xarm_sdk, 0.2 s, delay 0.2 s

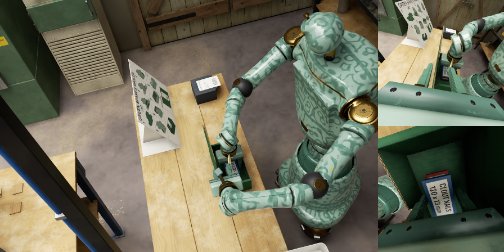R 531 38 841, -1 1 -100, 99 -12 -1, 68. L 614 173 1055, -11 -88 -46, -99 13 0, 39. Base. Camera 804 924 2316, -9 -62 -78, -94 32 -15
right.set_servo_cartesian([531.5, 38.3, 840.9, -179.5, -0.3, 83.3])
right.set_gripper_position(522)
left.set_servo_cartesian([614.0, 172.7, 1054.8, 179.9, -62.5, -97.3])
left.set_gripper_position(303)
base.move(0.0, 0.0, 0.0)

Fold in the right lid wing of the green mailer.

right.set_servo_cartesian([531.2, 36.9, 841.6, -179.5, -0.3, 83.3])
left.set_servo_cartesian([613.7, 172.6, 1055.2, 180.0, -62.5, -97.4])
base.move(-0.1, -0.1, 0.0)
